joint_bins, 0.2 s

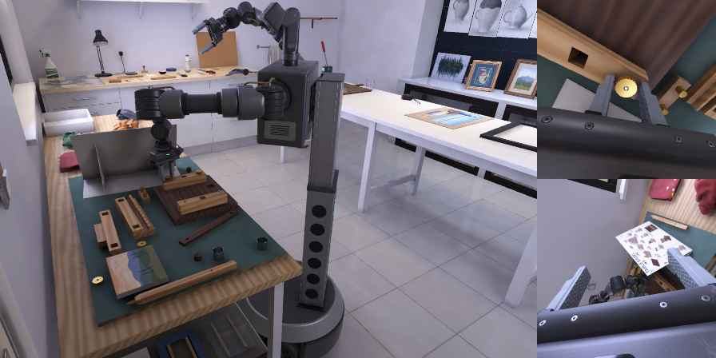R joints 148 61 -113 108 -44 24 -1, 550 -283 591, 60 62 -50, -1 -63 -78, 110. L joints 91 24 -109 96 -72 -1 134, 523 185 94, 0 0 -100, 47 88 0, 35. Torso joints 793. Base. Camera -204 1394 736, 21 -88 -43, -97 -24 1

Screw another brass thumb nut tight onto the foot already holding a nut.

128 128 128 128 128 128 128 255 126 128 130 127 126 127 169 40 128 128 128 128
